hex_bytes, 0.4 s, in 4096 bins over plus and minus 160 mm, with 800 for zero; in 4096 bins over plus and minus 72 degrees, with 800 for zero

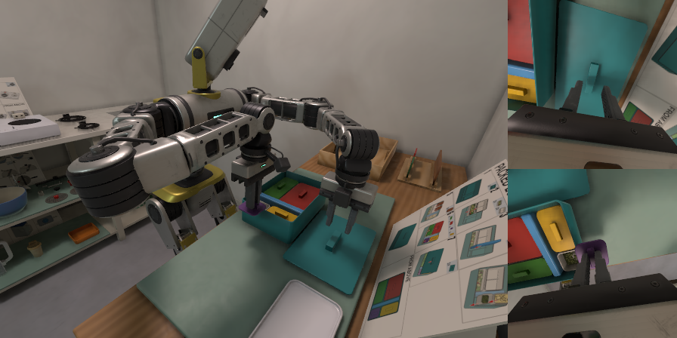R 11 329 488, 0 100 -1, -60 -1 -80, 11. L 223 365 455, 0 100 1, 80 0 -60, 36. Base. Camera 449, 2 44 90, 100 -4 0

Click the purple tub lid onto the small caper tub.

7105697FA800800800FFF800800800800800800AC6800800800
